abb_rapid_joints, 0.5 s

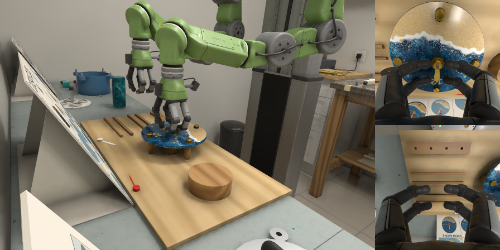R joints -6 -12 62 68 107 163 23, 483 -154 127, 0 0 -100, -1 100 0, 23, tips 18 -20 130, 18 19 131, -18 19 131, -18 -19 130. L joints -16 -15 78 37 42 -124 -31, 499 82 75, 1 2 -100, 1 100 2, 23, tips 18 20 130, 18 -19 130, -18 -19 131, -18 19 131. Torso joints 728. Base. Camera 851 661 340, -54 -76 -35, -83 56 6
T_ROB_R: MoveAbsJ [-6.3,-12.2,61.9,68.4,106.7,162.8,22.6], vmax, fine, tool0;
T_ROB_R: g_MoveTo 23.0;
T_ROB_R: Set_thumb [18.4,-19.7,130.1];
T_ROB_R: Set_index [18.4,19.3,130.7];
T_ROB_R: Set_middle [-18.4,19.2,130.7];
T_ROB_R: Set_ring [-18.4,-19.0,130.2];
T_ROB_L: MoveAbsJ [-16.1,-14.5,77.9,37.0,42.1,-124.1,-31.2], vmax, fine, tool0;
T_ROB_L: g_MoveTo 23.0;
T_ROB_L: Set_thumb [18.5,19.7,130.1];
T_ROB_L: Set_index [18.4,-19.3,130.5];
T_ROB_L: Set_middle [-18.4,-19.1,130.7];
T_ROB_L: Set_ring [-18.4,18.7,131.0];
Set_torso [727.6];
Set_base [0.0,0.0,0.0];

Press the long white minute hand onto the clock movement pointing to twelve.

T_ROB_R: MoveAbsJ [-7.9,-5.7,58.0,61.2,119.2,148.9,-2.3], vmax, fine, tool0;
T_ROB_R: g_MoveTo 23.3;
T_ROB_R: Set_thumb [18.4,-20.0,130.1];
T_ROB_R: Set_index [18.4,19.2,130.8];
T_ROB_R: Set_middle [-18.4,18.4,130.5];
T_ROB_R: Set_ring [-18.4,-18.5,129.9];
T_ROB_L: MoveAbsJ [-16.1,-14.6,77.6,37.1,41.9,-123.8,-31.4], vmax, fine, tool0;
T_ROB_L: g_MoveTo 22.6;
T_ROB_L: Set_thumb [18.5,19.6,130.1];
T_ROB_L: Set_index [18.4,-19.4,130.4];
T_ROB_L: Set_middle [-18.4,-19.7,130.7];
T_ROB_L: Set_ring [-18.4,18.8,130.9];
Set_torso [729.4];
Set_base [-0.1,0.0,0.0];
